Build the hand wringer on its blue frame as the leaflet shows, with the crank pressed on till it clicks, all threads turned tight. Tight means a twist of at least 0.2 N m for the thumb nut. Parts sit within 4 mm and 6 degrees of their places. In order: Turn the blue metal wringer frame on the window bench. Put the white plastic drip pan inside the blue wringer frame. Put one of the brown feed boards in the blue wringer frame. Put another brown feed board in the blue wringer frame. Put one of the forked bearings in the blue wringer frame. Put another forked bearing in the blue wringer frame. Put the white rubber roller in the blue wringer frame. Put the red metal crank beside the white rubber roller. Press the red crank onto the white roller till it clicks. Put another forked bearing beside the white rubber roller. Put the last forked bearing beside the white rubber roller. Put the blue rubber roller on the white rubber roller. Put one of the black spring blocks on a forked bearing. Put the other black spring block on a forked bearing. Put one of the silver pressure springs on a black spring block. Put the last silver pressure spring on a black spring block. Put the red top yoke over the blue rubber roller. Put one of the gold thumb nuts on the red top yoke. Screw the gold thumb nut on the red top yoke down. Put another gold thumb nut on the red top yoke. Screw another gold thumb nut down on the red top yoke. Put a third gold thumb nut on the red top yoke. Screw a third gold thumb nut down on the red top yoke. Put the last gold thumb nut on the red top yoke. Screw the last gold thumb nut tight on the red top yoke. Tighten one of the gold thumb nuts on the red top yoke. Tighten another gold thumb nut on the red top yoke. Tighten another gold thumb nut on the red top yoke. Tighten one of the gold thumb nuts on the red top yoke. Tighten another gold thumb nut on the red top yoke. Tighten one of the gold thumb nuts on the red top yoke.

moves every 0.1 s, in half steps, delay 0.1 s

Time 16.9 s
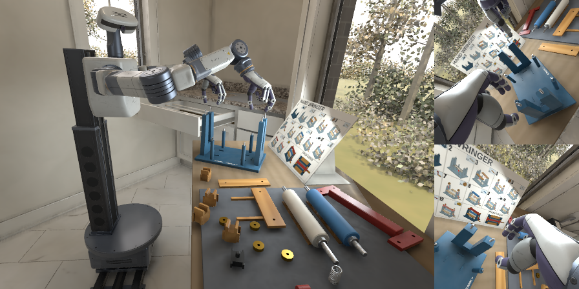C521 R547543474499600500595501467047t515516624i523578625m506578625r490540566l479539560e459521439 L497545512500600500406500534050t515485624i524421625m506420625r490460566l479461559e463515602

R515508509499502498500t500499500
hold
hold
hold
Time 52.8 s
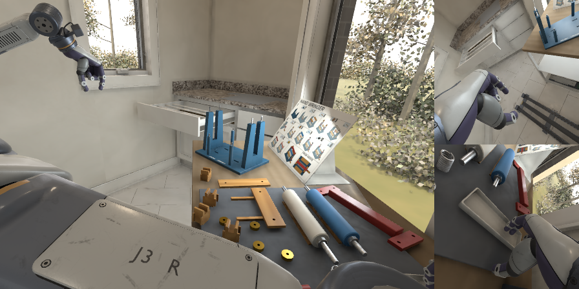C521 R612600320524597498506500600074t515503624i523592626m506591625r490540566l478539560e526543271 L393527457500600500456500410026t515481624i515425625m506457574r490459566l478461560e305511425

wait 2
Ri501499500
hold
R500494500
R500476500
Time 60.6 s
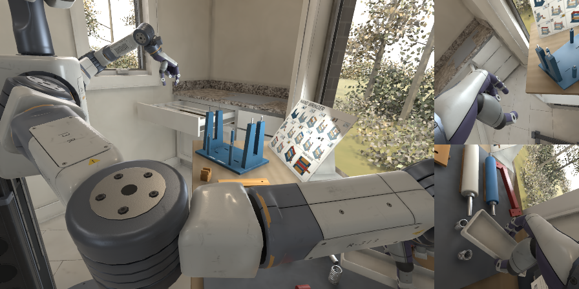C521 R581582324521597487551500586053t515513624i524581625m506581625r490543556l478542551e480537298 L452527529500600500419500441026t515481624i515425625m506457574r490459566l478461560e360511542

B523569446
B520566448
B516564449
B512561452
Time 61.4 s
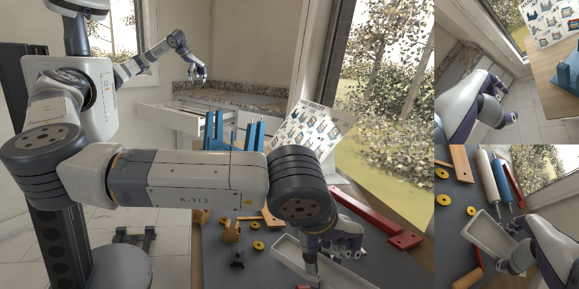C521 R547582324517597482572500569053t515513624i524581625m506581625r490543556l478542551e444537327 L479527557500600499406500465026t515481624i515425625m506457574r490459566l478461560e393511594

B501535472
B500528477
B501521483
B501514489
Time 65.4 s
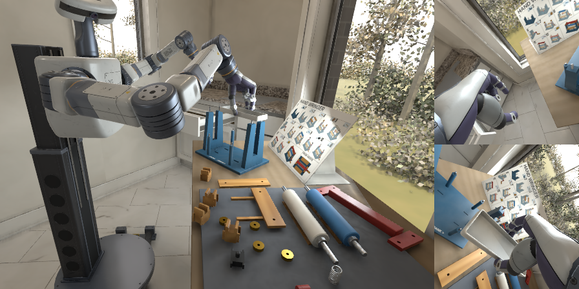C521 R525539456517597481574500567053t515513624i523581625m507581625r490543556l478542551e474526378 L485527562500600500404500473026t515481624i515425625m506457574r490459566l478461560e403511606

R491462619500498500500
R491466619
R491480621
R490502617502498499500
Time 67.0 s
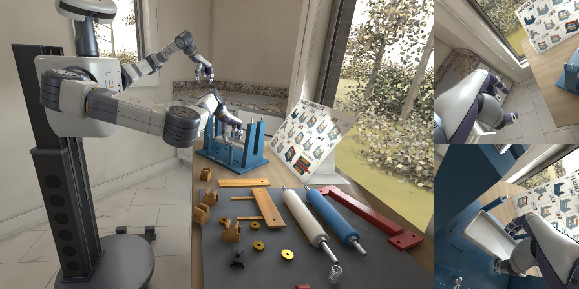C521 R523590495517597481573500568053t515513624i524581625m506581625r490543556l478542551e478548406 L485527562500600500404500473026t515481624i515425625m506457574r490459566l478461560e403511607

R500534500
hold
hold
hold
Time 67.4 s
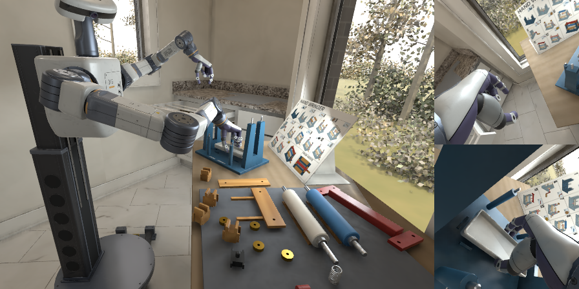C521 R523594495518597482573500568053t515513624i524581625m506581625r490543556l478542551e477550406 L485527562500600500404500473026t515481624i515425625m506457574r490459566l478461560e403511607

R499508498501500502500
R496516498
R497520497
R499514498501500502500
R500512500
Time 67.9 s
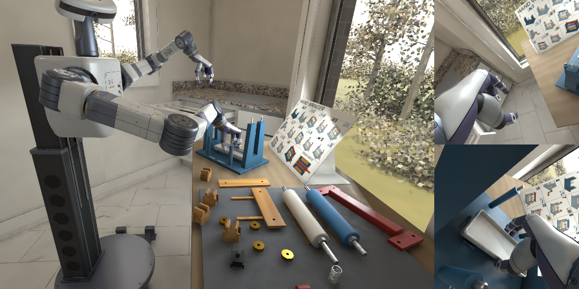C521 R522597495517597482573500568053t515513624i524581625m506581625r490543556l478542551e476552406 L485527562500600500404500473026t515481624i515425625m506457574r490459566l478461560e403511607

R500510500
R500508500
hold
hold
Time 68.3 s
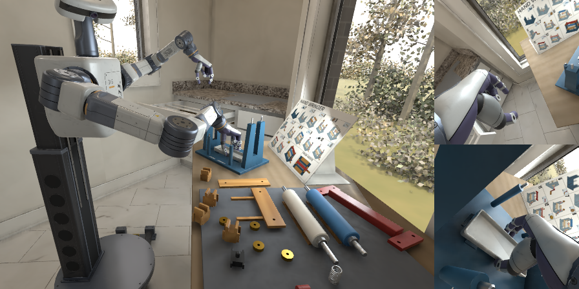C521 R522599495516597483573500568053t515513624i524581625m506581625r490543556l478542551e476553405 L485527562500600500404500473026t515481624i515425625m506457574r490459566l478461560e403511607

hold
Rt500511499i500494500m500494499
Rt500504500i500498500m500498500
Rt500499500i500501500m500501500
Rt500497500i500503500m500503500
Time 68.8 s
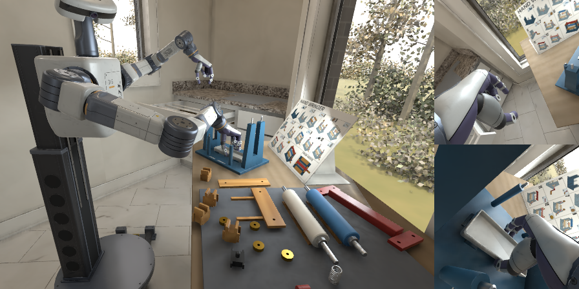C521 R522599495516597483573500568056t515511624i524582626m506582625r490543556l478542551e476553405 L485527562500600500404500473026t515481624i515425625m506457574r490459566l478461560e403511607

Rt500495500i500505500m500505500
Rt500490500i500510500m500510500r500498504l501498502
Rt500492500i500507500m500507500r500499504l501497504
Rr500498507l500499504
Rt500499500l500499503
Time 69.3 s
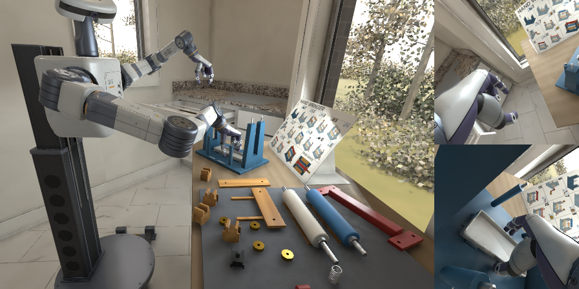C521 R522599495516597483573500568074t515502624i524591626m506591625r490541559l479540554e476553406 L485527562500600500404500473026t515481624i515425625m506457574r490459566l478461560e403511607

Rr500500503
R500498500r500500502l500500502
R500486500r500500502l501500502
R500468500r500500502e507478499
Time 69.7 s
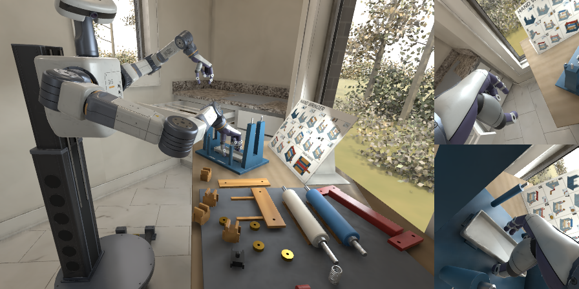C521 R522599495516597483573500568074t515502624i524591626m506591625r490541564l478539557e476552406 L485527562500600500404500473026t515481624i515425625m506457574r490459566l478461560e403511607

R500444500r500500502l500500502
R500426500l500500502
R500412500
R500408500
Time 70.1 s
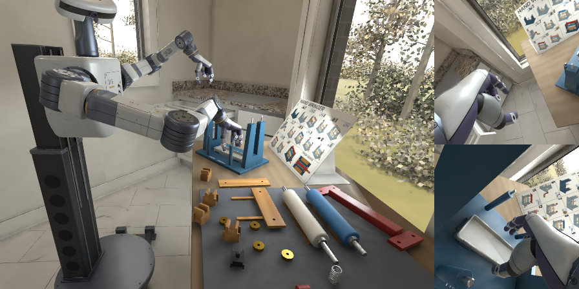C521 R522588495516597483573500568074t515502624i524591626m506591625r490541566l478539559e478546405 L485527562500600500404500473026t515481624i515425625m506457574r490459566l478461560e403511607

R500424500
R500446500
R500472500
hold
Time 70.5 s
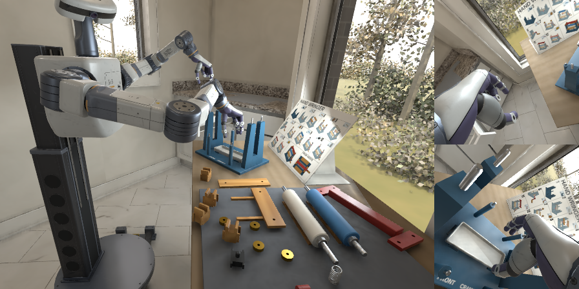C521 R522575495516597483573500568074t515502624i524591626m506591625r490541566l479539559e479540406 L485527562500600500404500473026t515481624i515425625m506457574r490459566l478461560e403511607

hold
hold
R500474500t500505500i500496500m500495500e504478502
R500446500
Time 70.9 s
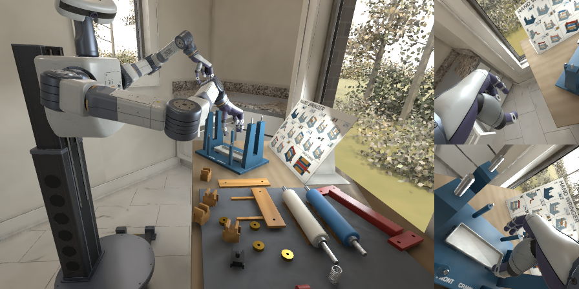C521 R522573495516597483573500568072t515503624i524590626m506590625r490541566l479539559e479539406 L485527562500600500404500473026t515481624i515425625m506457574r490459566l478461560e403511607

R500410500t500505500i500496500
R500394497t500503500i500499500r500500499
R504382486500502500500t500508500i500497500m500496499r500500498l500500499
R507386468501506502500t500503500i500499500m500498500r500500499l501500500
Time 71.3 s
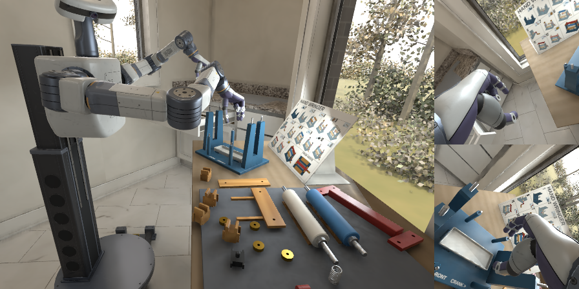C521 R522554494516597483573500568062t515509624i524587626m506586625r490541566l478539559e481529407 L485527562500600500404500473026t515481624i515425625m506457574r490459566l478461560e403511607

R515402439503512503500t500499500m500501500r500500501
R520426411505516503500m500502500l500500501e494464443
R526460390507520502500e488484419
R527486382507522502500
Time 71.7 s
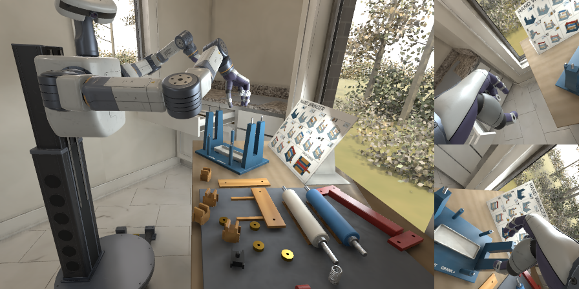C521 R526539479513598484579499561062t515509624i524586626m506586625r490541566l479539560e480522397 L485527562500600499404500473026t515481624i515425625m506457574r490459566l478461560e403510607

R529506378507524505500
R529508378507524505500
R529512378508524504500
R528512376508522504500
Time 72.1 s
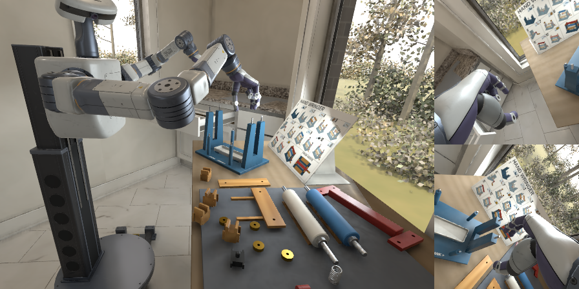C521 R531541456509599488588498548062t515508624i524586626m506586625r490541566l478539560e475526381 L485527562500600500404500473026t515481624i515425625m506457574r490459566l478461560e403511606

R526512378508522504500e461510418
R528512376507524505500
R529512378508524504500
R527514379508524504500
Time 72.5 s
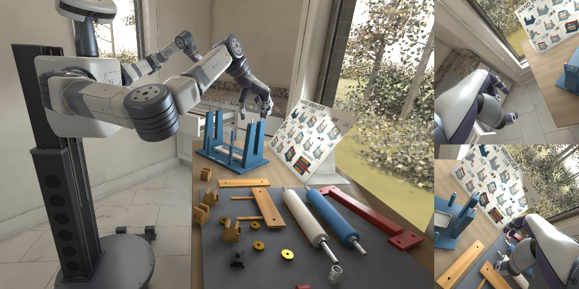C521 R536543433504600492594499534062t515508624i524586626m506586625r490541566l478539560e468528366 L485527562500600500404500473026t515481624i515425625m506457574r490459566l478461560e403511607

R527516379507522502500
R527522379505522503500
R527534385505522503500
R525554394505520503500
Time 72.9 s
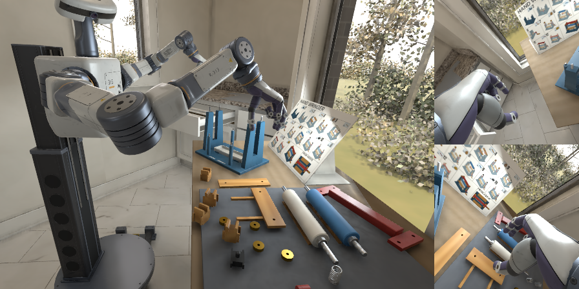C521 R541547411502600496598499520062t515508624i524586626m506586625r490541566l478539560e460531356 L485527562500600500404500473026t515481624i515425625m506457574r490459566l478461560e403511607

R520578414505516503500e461524462
R513600437504512502500
R508614462503508500500
R503622482
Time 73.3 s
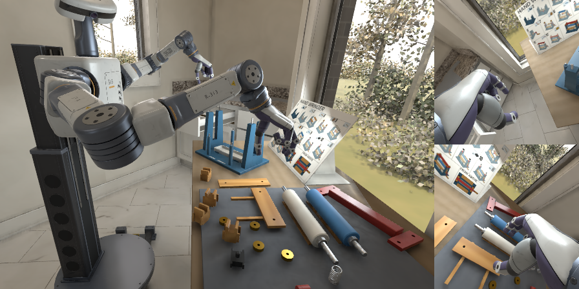C521 R544564398500600499599500511062t515508624i524586626m506586625r490541566l478539560e453537350 L485527562500600500404500473026t515481624i515425625m506457574r490459566l478461560e403511607

R501620494
R500612500
R501590502
R500564500
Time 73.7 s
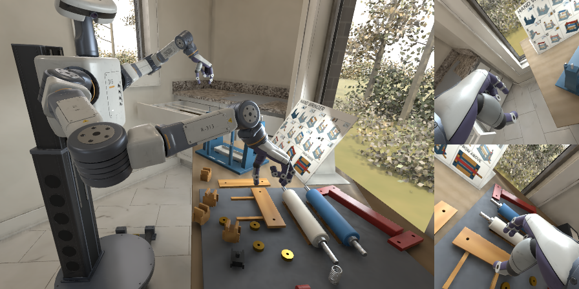C521 R544585397500600499599500511062t515508624i524586626m506586625r490541566l478539560e450545350 L485527562500600500404500473026t515481624i515425625m506457574r490459566l478461560e403511607

R500532500
R498512501
hold
hold
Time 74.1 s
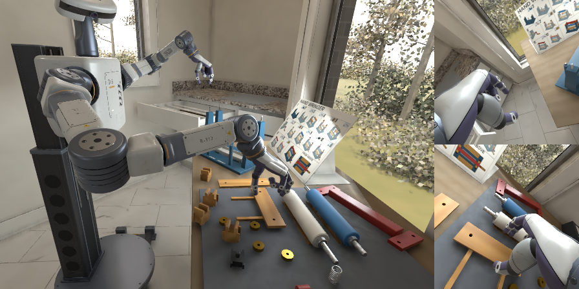C521 R544589397500600499599500511062t515508624i524586626m506586625r490541566l478539560e450547350 L485527562500600500404500473026t515481624i515425625m506457574r490459566l478461560e403511607

hold
R500516500501502502500
R499530498
R499544498e498508501
R500544497500502500500
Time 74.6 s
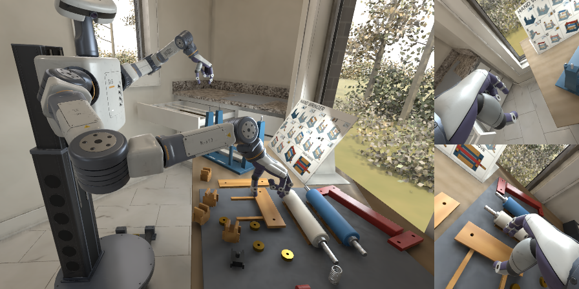C521 R543593397499600500600501510062t515508624i524586626m506586625r490541566l478539560e449548350 L485527562500600500404500473026t515481624i515425625m506457574r490459566l478461560e403511607

R500540497
R500534500
R500520500
hold
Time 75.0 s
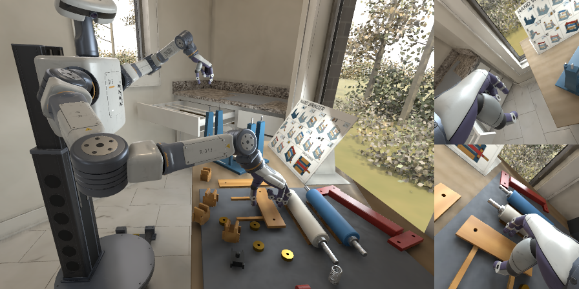C521 R544600397499600500600501509062t515508624i524586626m506586625r490541566l478539560e449550350 L485527562500600500404500473026t515481624i515425625m506457574r490459566l478461560e403511607

hold
hold
Rt500505500i500496500m500495500
hold
Rt500505500i500496500m500495500
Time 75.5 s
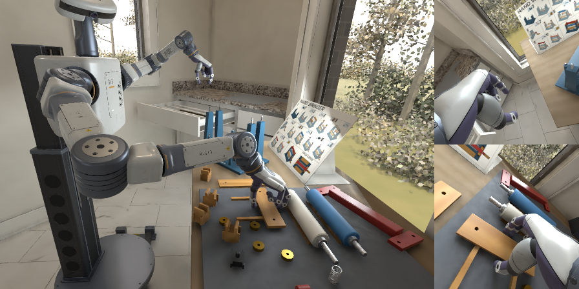C521 R544601397499600500600501509056t515512624i524583626m506582625r490541566l478539560e449550350 L485527562500600500404500473026t515481624i515425625m506457574r490459566l478461560e403511607

Rt500504500i500495500m500495500
Rt500504500i500495500m500495500
Rt500504500i500495500m500495500
Rt500499500i500495500m500501500
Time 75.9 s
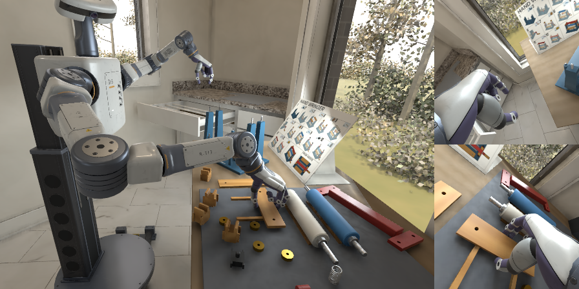C521 R544601397500600500600501509048t515515625i524578626m506578625r490541566l478539560e449550350 L485527562500600500404500473026t515481624i515425625m506457574r490459566l478461560e403511607

Rt499500500i500499500m500499500
Rt500506499i500498499m500498499r500500499l501500499
Rt500509499m500496499r500500497l501500497
R500494500t501508499i499497499
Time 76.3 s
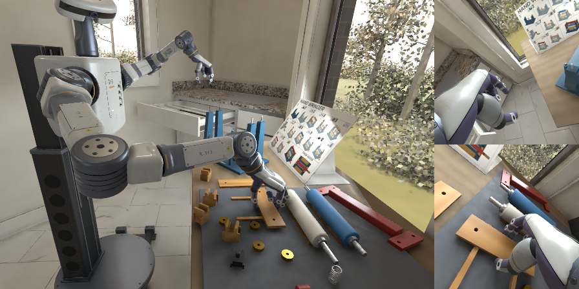C521 R544601397499600500600501509047t515515624i524577625m506577625r490541565l479539559e449550350 L485527562500600500404500473026t515481624i515425625m506457574r490459566l478461560e403511607

R500482500i499496500m500496500r500500497l501500497
R500466500r500500497l500500497
R500454500i500496500r500500497
R500452500
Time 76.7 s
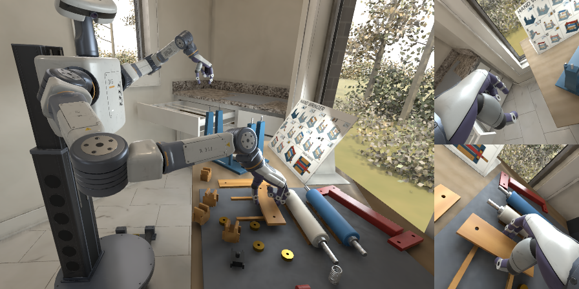C521 R544595397500600500600500509046t515515624i523577625m506577625r490540561l479539555e449549350 L485527562500600500404500473026t515481624i515425625m506457574r490459566l478461560e403511607

R500458500r500500497l500501498
R500470500
hold
Rr500501499l500501499
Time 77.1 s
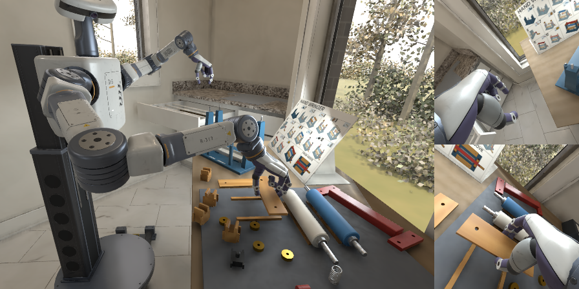C521 R544589396500600500600501509046t515515624i524577625m506577625r490540559l479540553e450547350 L485527562500600500404500473026t515481624i515425625m506457574r490459566l478461560e403511607

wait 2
R498466507500498500500r499501499
R493434516500496500500
R485410538500492500500
R473416561500486500500
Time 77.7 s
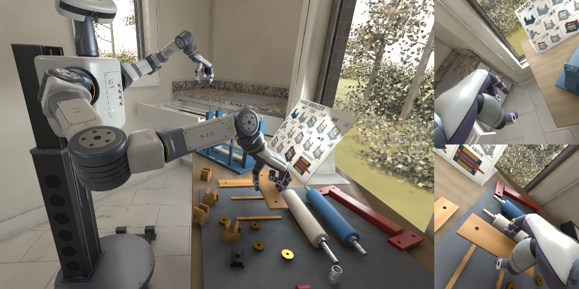C521 R543582398500600500599500511046t515515624i524577625m506577625r490542558l478541552e451544350 L485527562500600500404500473026t515481624i515425625m506457574r490459566l478461560e403511607

R466426585500482500500e521476513
R461438594499478498500e526478520
R459450601498478501500e532480526
R457454602498478501500
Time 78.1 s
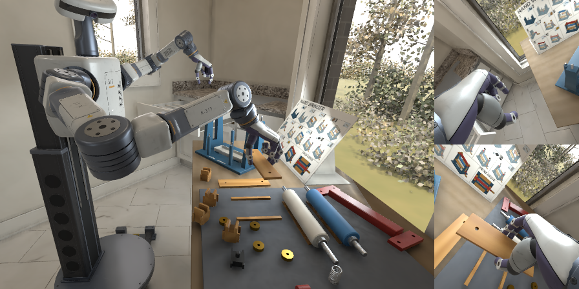C521 R536568414500600499597500523046t515515624i524577625m506577625r490542557l478541552e456540353 L485527562500600500404500473026t515481624i515425625m506457574r490459566l478461560e403511607

R457452602500478500500
R456450604500476500500
R457452602500476500500
R457452602500478500500
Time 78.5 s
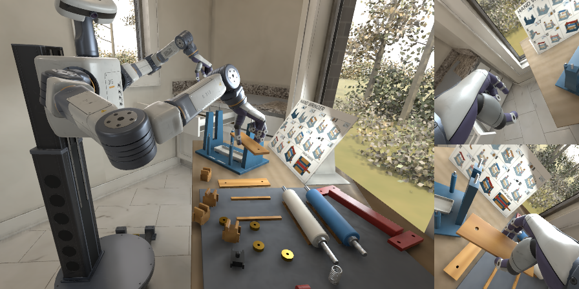C521 R528559433500600499593500537046t515515624i524577625m506577625r490542557l478541552e463537361 L485527562500600500404500473026t515481624i515425625m506457574r490459566l478461560e403511607

R457452602500478500500
R457452602500478500500
R457452602499476498500
R456452604499476498500e539470569
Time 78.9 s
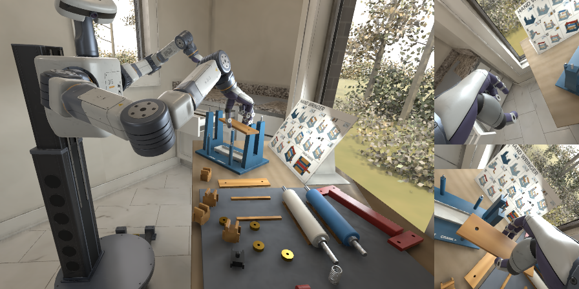C521 R520550453501600498587500550046t515515624i524577625m506577625r490542557l478541552e470534372 L485527562500600500404500473026t515481624i515425625m506457574r490459566l478461560e403511607

R457454605500476500500e536468572
R459462601500478500500e531472573
R461496597500480500500e525488565
R465536583500482500500e516516551
